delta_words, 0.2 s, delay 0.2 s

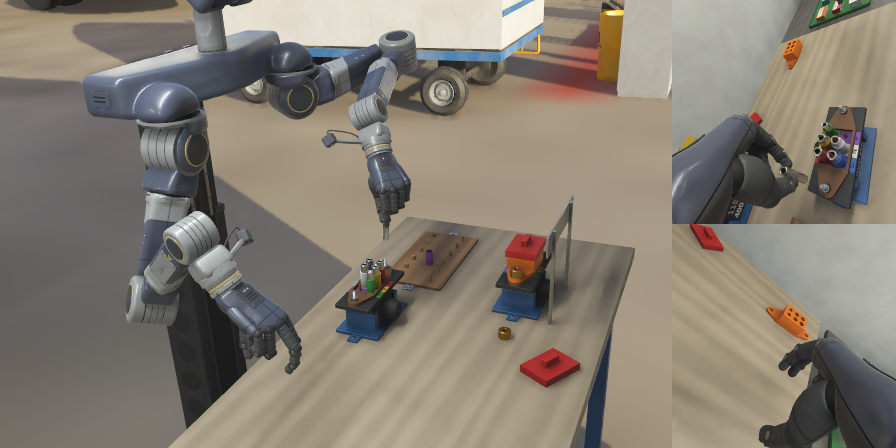R -156 661 980, 0 100 0, 88 0 -47, 69, tips 15 5 125, 24 88 126, 6 89 126, -10 40 66, -21 39 60. L 63 608 1399, 1 100 0, -29 0 96, 1, tips 15 -36 124, 16 -58 126, 7 -44 66, -10 -41 59, -22 -40 53. Base. Camera 1668, -3 40 92, 100 7 0

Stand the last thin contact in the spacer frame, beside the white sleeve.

R left 1 near 1 open 1t500500500i500500500m500500500r500500500l500500500 L left 53 down 2 near 69 tipaway 0 close 1t501494498i501506498m499500500r500500500l501500500 B500500500
